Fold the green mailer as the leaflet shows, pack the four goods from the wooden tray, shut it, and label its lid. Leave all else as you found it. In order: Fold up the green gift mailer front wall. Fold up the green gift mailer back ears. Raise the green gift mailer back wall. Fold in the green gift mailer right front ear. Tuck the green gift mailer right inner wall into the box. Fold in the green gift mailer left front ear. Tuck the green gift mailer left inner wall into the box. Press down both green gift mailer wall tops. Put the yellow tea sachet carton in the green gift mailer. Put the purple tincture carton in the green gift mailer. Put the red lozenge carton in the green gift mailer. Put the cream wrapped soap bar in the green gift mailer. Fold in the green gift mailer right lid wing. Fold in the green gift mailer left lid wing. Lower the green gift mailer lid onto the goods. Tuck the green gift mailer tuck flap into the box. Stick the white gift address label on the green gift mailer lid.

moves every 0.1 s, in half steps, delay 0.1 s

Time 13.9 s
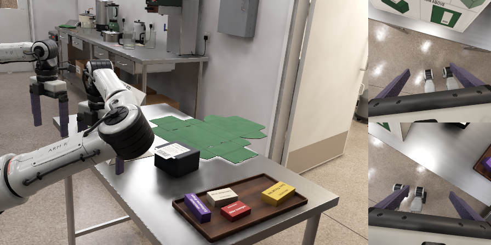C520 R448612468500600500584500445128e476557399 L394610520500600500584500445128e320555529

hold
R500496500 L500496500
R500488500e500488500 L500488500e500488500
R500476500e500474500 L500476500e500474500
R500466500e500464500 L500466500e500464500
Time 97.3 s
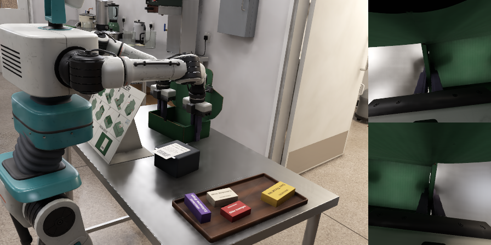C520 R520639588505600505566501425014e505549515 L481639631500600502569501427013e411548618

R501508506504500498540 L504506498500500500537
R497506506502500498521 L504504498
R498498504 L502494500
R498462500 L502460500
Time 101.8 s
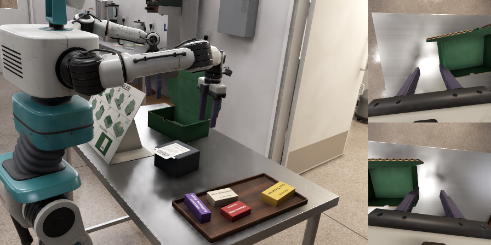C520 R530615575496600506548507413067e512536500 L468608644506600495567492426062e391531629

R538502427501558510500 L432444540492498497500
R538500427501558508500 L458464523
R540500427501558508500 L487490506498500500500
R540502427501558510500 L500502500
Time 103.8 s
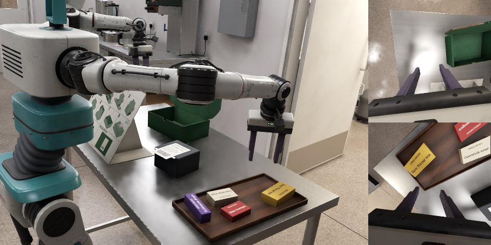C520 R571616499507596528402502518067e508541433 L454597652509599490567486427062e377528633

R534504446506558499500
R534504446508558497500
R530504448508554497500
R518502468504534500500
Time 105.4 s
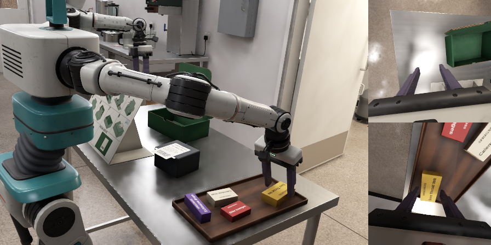C520 R582633483525593525429500571067e505546427 L454597652509599490567486427062e377528633

hold
hold
hold
hold
hold
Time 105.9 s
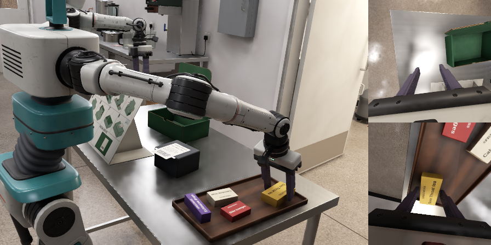C520 R582635483525593526429500571067e505547428 L454597652509599490567486427062e377528633

hold
R500498500
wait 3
R500500500500498500497
hold
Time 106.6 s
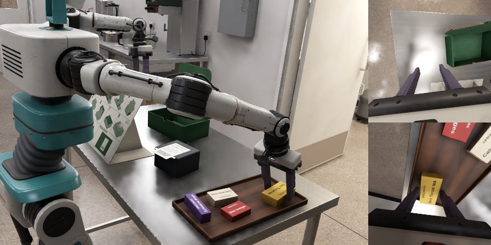C520 R582635483525593526429500571067e505547427 L454597652509599490567486427062e377528633

hold
hold
R500500500500500500497
hold
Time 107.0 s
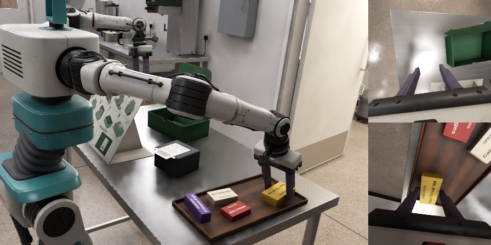C520 R582635483525593526429500570061e505547428 L454597652509599490567486427062e377528633

R500500500500500500497
hold
R500500500500502500497
hold
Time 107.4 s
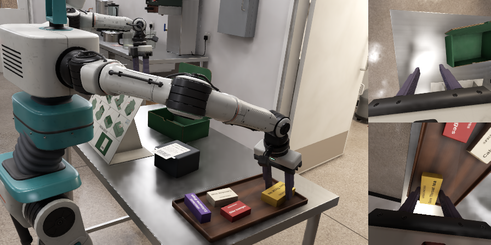C520 R582635483525593526429500570055e505547428 L454597652509599490567486427062e377528633

R500500500500500500497
hold
R498474500
R496424504500498500500
R481404526500490500500
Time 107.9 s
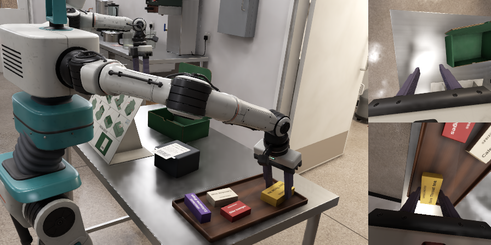C520 R582633483525593526429500570054e505546427 L454597652509599490567486427062e377528633

R459428561500480500500
R441460587500472500500e505486511
R433482600500466500500e515482522
R429492603500464500500
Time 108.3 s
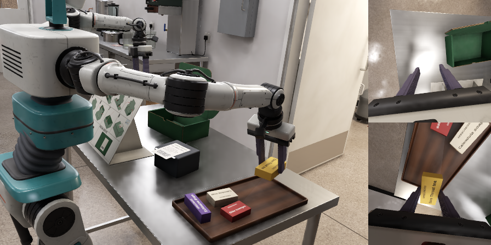C520 R574617495522593529420500560054e504544425 L454597652509599490567486427062e377528633

R429496605500464502500
R429496605500464502500
R427496603500464500500
R429494603500464500500e524482556
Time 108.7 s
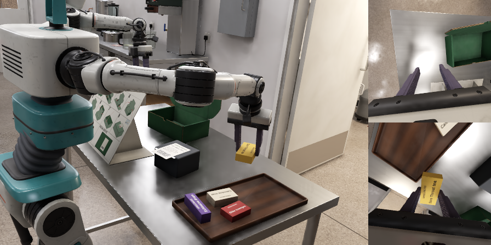C520 R559616518513593533407500536054e509541434 L454597652509599490567486427062e378528633

R429494603502464502500e526482566
R429494603502466502500e522482568
R429496601500466500500
R429494601500464500500
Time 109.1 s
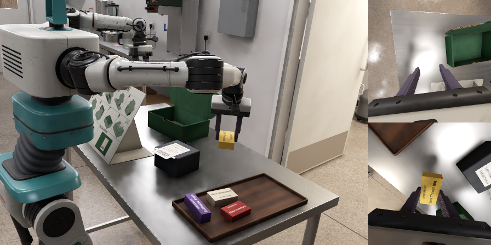C520 R543615540503593536400500510054e514537448 L454597652509599490567486427062e378528633

R429494601500464500500
R429494601502466500500
R429496601502466500500e503496594
R429496601502466502500e497500597
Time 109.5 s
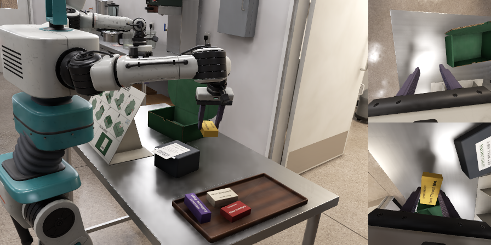C520 R529614560495594535401500486054e517536467 L454597652509599490567486427062e378528633

R431496600502468500500e490502604
R431500598500470500500
R431498598500470500500
R429498601502470500500
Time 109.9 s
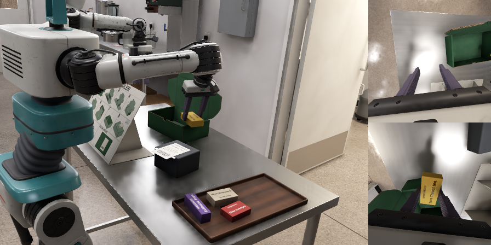C520 R514613582486593533408500461054e515536490 L454597652509599490567486427062e378528633

R431500600502470500500
R432500596502472500500
R436500592502474500500
R453500568502480500500
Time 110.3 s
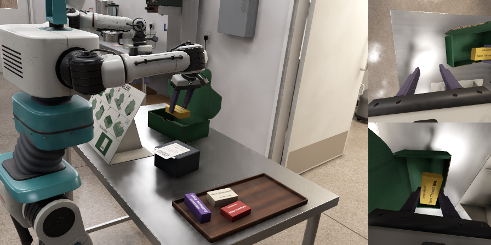C520 R497613607478593528421499439054e505541514 L454597652509599490567486427062e378528633

R479500531
R499498506
hold
hold
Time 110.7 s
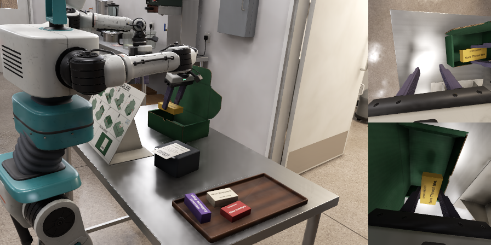C520 R490613616475593526427500432054e497543524 L454597652509599490567486427062e378528633

hold
R502540502
R502578502
R500594502
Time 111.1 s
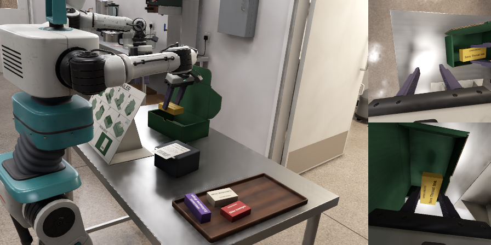C520 R490616616475593527427500432054e497545524 L454597652509599490567486427062e377528633

R500586502
R498560500
R500532500
R500512500
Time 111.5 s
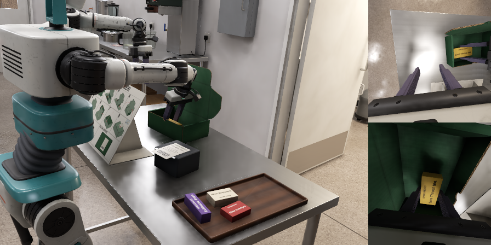C520 R490634616475593527427500432054e495555526 L454597652509599490567486427062e377528633

hold
hold
R500500500500498500508
hold
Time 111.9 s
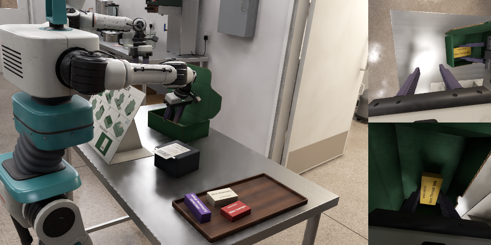C520 R490635616475593527427500432054e494556526 L454597652509599490567486427062e377528633

hold
hold
hold
hold
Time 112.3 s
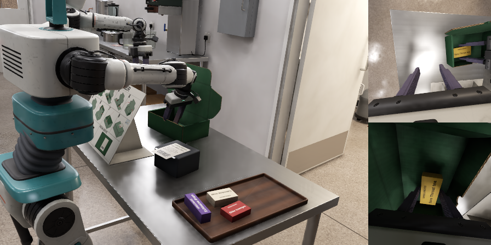C520 R490636616475593526427500432062e494556526 L454597652509599490567486427062e377528633

R500470500
R500418500
R514398484498502498500e526434479
R539418457e538438461
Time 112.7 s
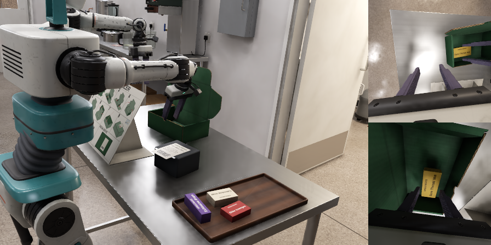C520 R490627616475593527427500432062e496552525 L454597652509599490567486427062e377528633

R565452434498502498500e550460440
R581480416498502498500
R586496408496502498500
R586500408496502498500
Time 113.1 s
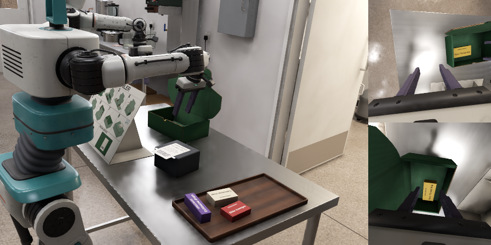C520 R505615601478594526426501433062e506542512 L454597652509599490567486427062e377528633

R584502406496502496500
R581502400494502497500 L500500500
R573502395491504495500
R562502388489506493500
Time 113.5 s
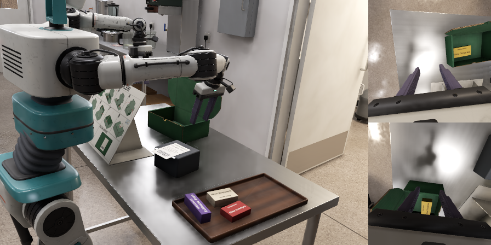C520 R521615582480595523425500434062e514541495 L454597652509599490567486427062e377528633

R553502381487508491500e515480416
R545502378485510490500e507472417
R536502375483510488500e503480417
R534502373483510488500e499490416
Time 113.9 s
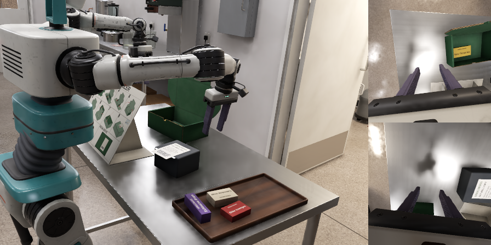C520 R533616556488598516421500439062e518537475 L454597652509599490567486427062e377528633

R528500372483510490500e492490414
R518500371485510490500
R504500373485510492500
R488500373485508494500
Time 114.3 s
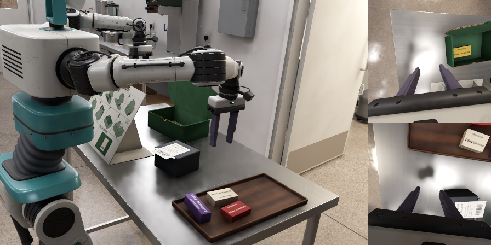C520 R539616524498600504416501446062e516535455 L454597652509599490567486427062e377528633

R474500376487506493500
R462502377489506495500
R456500380490506497500
R454500380490504497500
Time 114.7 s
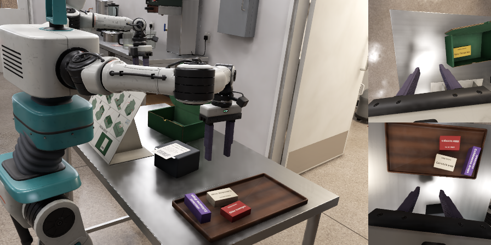C520 R532616497503600496413500451062e508540432 L454597652509599490567486427062e377528633

R454500380489504495500
R452500381489506495500
R452500381490506497500e405566426
R452500381490504497500e394550432
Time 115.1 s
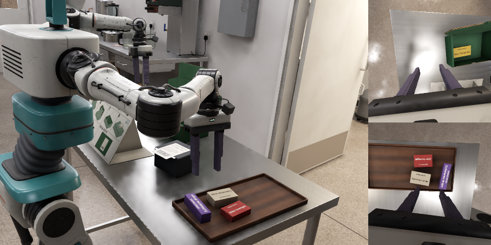C520 R522616471507599489411501454062e491551411 L454597652509599490567486427062e377528633

R463500408492504499500e414522451
R482500452
R499500488496500500500
hold
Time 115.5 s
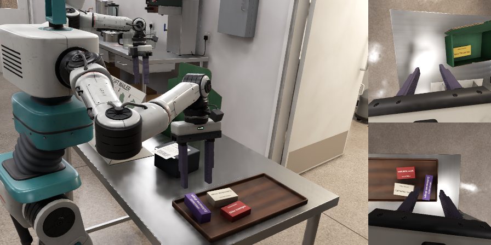C520 R515616456508599486410501456062e473559401 L454597652509599490567486427062e377528633

hold
R504520500500500500474
R508542499
R510552497
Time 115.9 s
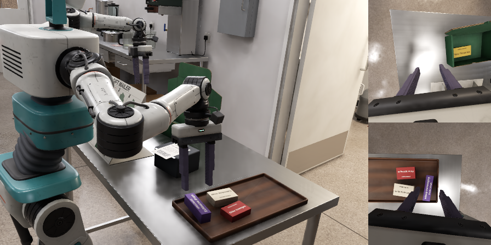C520 R516618456508599485410500456062e473558401 L454597652509599490567486427062e377528633

R510552499
R506552499500500500500
R502552500e506500503
R500540500
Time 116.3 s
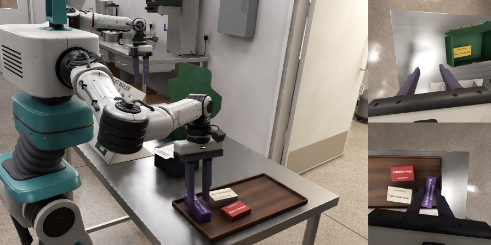C520 R518629455507598484410500456036e474556401 L454597652509599490567486427062e377528633

R500524500
R500512500
hold
hold
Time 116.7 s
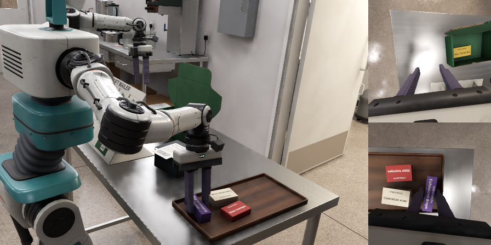C520 R518636455508598484410500456036e475556402 L454597652509599490567486427062e377528633

hold
R500498502500500500497
hold
R500500500
R500500500500500500497
hold
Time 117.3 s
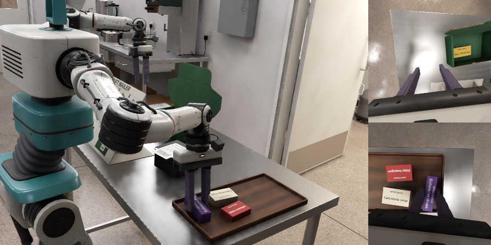C520 R518636455508598484410500456033e475556402 L454597652509599490567486427062e377528633

R500500500500500500497
hold
hold
R500472502
R503422506e496508498
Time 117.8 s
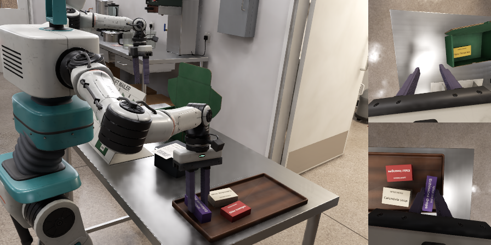C520 R518635455507598484410500456030e475556402 L454597652509599490567486427062e377528633

R512406531500492500500
R528430569500480500500
R543462600500472500500
R549484611500470500500
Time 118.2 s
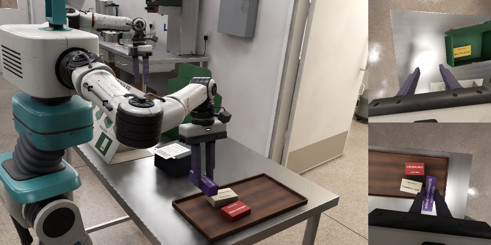C520 R522619466509599486415500447030e482555405 L454597652509599490567486427062e377528633

R547494615500470500500
R547498615500470500500e581450597
R548498617500468500500e572456603
R549494617502468498500e558464604
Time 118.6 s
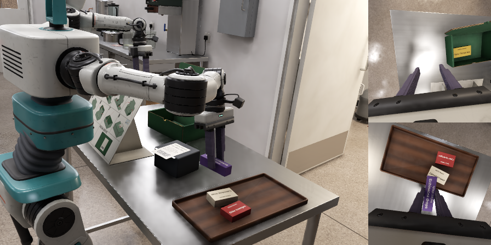C520 R533617491512598487430499429030e503544425 L454597652509599490567486427062e377528633

R546498618502466500500
R544496618502464500500
R532496621502460498500
R516494623502452498500
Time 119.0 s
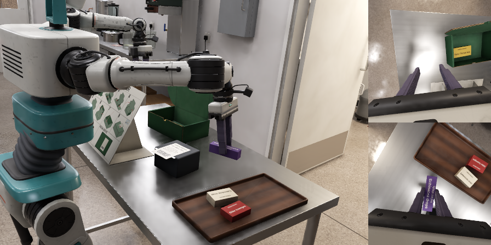C520 R543617517514599491451499413030e514538448 L454597652509599490567486427062e377528633

R502494623502446500500
R487494616502444500500e504490586
R479494615502442498500
R476492611502442498500
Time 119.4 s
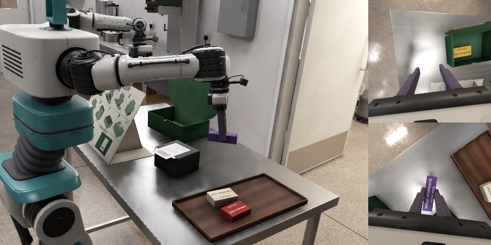C520 R542616543517599497489499401030e517536470 L454597652509599490567486427062e377528633

R474494612502442500500
R475494614502442500500
R467494614502444500500
R452496612502450500500
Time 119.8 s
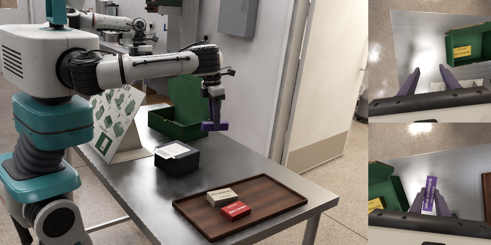C520 R536614569516599506533500406030e515537489 L454597652509599490567486427062e377528633

R437496606500458498500
R427498601500466498500
R422498593502472500500
R421498585502476500500
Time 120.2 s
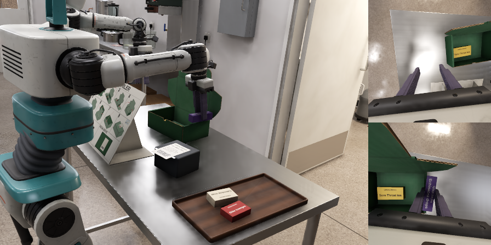C520 R522614592514599510560499420030e508539509 L454597652509599490567486427062e377528633

R440498561502482500500
R473500527
R496500504
hold
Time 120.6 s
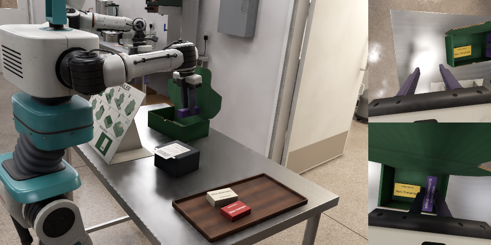C520 R512614603513599512568500427030e500540520 L454597652509599490567486427062e377528633

hold
hold
R502538498
R502578496e500530504
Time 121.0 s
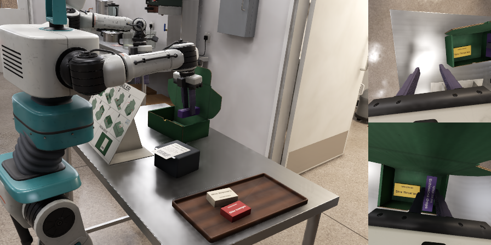C520 R512614602513598512568500427030e501540520 L454597652509599490567486427062e377528633

R500594498e497540508
R500584500
R500560498
R500532500
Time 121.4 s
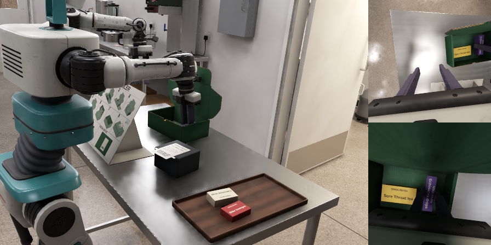C520 R512634602512599512568500427030e500549521 L454597652509599490567486427062e377528633

R500512502
hold
hold
R500500500500500500508
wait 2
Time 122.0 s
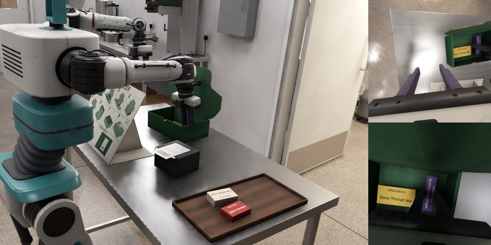C520 R512636602512598512568500427030e500551521 L454597652509599490567486427062e377528633

hold
hold
hold
R500490498
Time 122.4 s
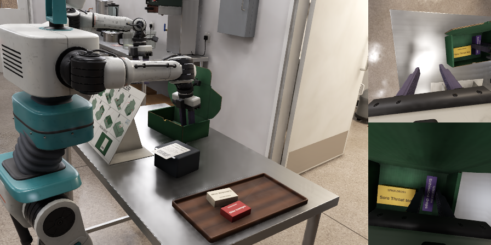C520 R512636602513598512568500427038e500551521 L454597652509599490567486427062e377528633

R500446500
R502402496500502500500
R508400467500510498500
R517426434500520498500
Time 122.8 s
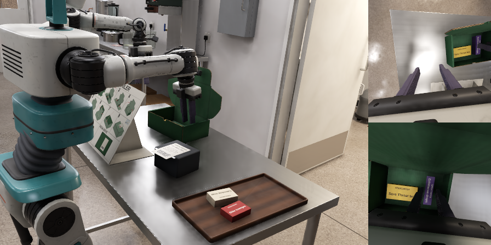C520 R512622601513598512567500426038e501545520 L454597652509599490567486427062e377528633

R525462405502528498500
R531488384502534498500
R532500376500536498500
R530502376500538496500
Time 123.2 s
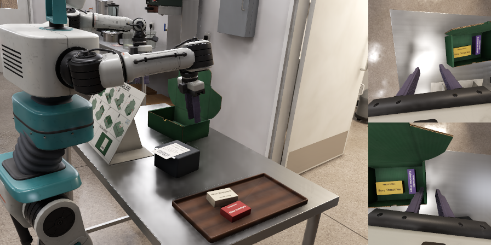C520 R518615579518598510549500413038e511536501 L454597652509599490567486427062e377528633

R532502376500538496500
R532502376500538496500e516488394
R532504374500538496500e508492396
R530504374500540496500e502502397
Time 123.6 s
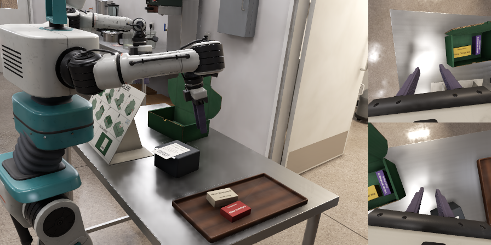C520 R524615555523597506526500403038e517533478 L454597652509599490567486427062e377528633

R530504374498540496500e495506402
R530506376498542496500e489510405
R532504374496544496500e483514407
R532504374495542494500e478520408
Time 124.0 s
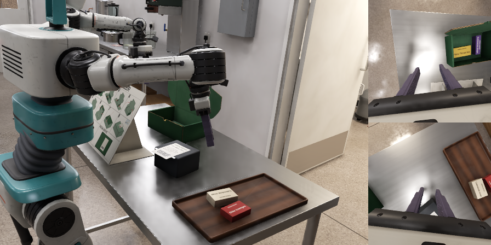C520 R531616524527596497491500400038e516535455 L454597652509599490567486427062e377528633

R530506374495542494500e472524411
R528506376497544494500e464524413
R528504376497544494500
R528504374496542496500
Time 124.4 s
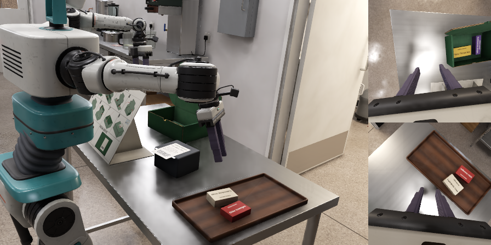C520 R537617500529595488463499407038e509539434 L454597652509599490567486427062e377528633

R528504374496542496500
R528504376495544494500
R528504376495544494500
R527504384497540494500
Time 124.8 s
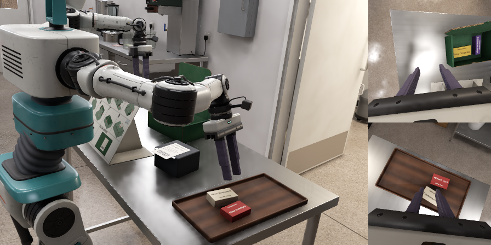C520 R543618469525594476432499427038e498547418 L454597652509599490567486427062e377528633

R516502428498524496500
R505500475
R500500500
hold
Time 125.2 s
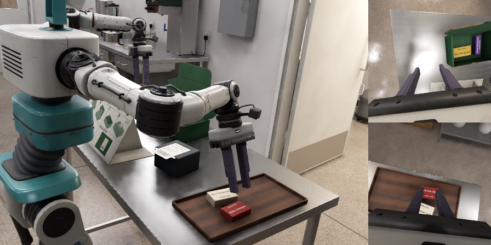C520 R546618455523593471422500438038e491551411 L454597652509599490567486427062e377528633

hold
hold
R498512502500500500540
R496526500500500500540
R496532500500500500540
